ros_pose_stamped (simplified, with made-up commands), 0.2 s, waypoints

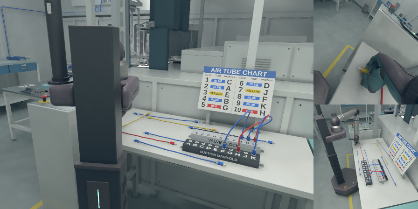R 335 123 -3, -7 3 -100, 40 92 0, 1, tips 18 34 105, 19 56 106, 6 43 72, -10 40 64, -21 39 58. Base. Camera -822 -265 554, 95 8 -29, 9 -100 2
pose: {position: {x: 0.3345, y: 0.1226, z: -0.0026}, orientation: {x: -0.203, y: -0.978, z: -0.010, w: 0.037}}
gripper: {position: 0.0007}
thumb: {thumb_x: 0.0176, thumb_y: 0.0338, thumb_z: 0.1052}
index: {index_x: 0.0189, index_y: 0.0557, index_z: 0.1056}
middle: {middle_x: 0.0060, middle_y: 0.0432, middle_z: 0.0720}
ring: {ring_x: -0.0100, ring_y: 0.0398, ring_z: 0.0642}
little: {little_x: -0.0214, little_y: 0.0392, little_z: 0.0578}
base: {forward: 0.0000, left: 0.0000, turn_left: 0.000}

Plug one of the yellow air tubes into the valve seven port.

pose: {position: {x: 0.3347, y: 0.1227, z: 0.0138}, orientation: {x: -0.203, y: -0.978, z: -0.010, w: 0.036}}
gripper: {position: 0.0000}
thumb: {thumb_x: 0.0207, thumb_y: 0.0551, thumb_z: 0.0928}
index: {index_x: 0.0229, index_y: 0.0358, index_z: 0.0936}
middle: {middle_x: 0.0060, middle_y: 0.0432, middle_z: 0.0690}
ring: {ring_x: -0.0100, ring_y: 0.0398, ring_z: 0.0612}
little: {little_x: -0.0203, little_y: 0.0391, little_z: 0.0559}
